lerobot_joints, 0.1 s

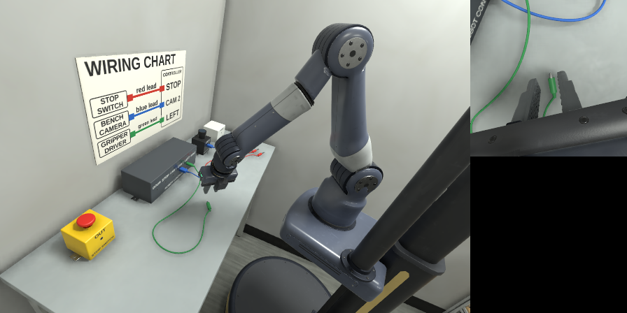R joints -44 38 103 -33 37 96, 412 238 77, 31 -15 -94, -43 -90 0, 26. Torso joints 524. Base. Camera 62 679 576, 46 -72 -53, -76 -62 18
{"j1.pos": -43.9, "j2.pos": 37.9, "j3.pos": 102.5, "j4.pos": -33.0, "j5.pos": 36.9, "j6.pos": 95.8, "grip.pos": 24, "t1.pos": 524.5, "forward.pos": 0.0, "left.pos": 0.0, "turn_left.pos": 0.0}

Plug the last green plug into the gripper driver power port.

{"j1.pos": -46.7, "j2.pos": 39.3, "j3.pos": 102.6, "j4.pos": -32.1, "j5.pos": 38.4, "j6.pos": 103.4, "grip.pos": 24, "t1.pos": 524.5, "forward.pos": -0.1, "left.pos": 0.0, "turn_left.pos": 0.0}
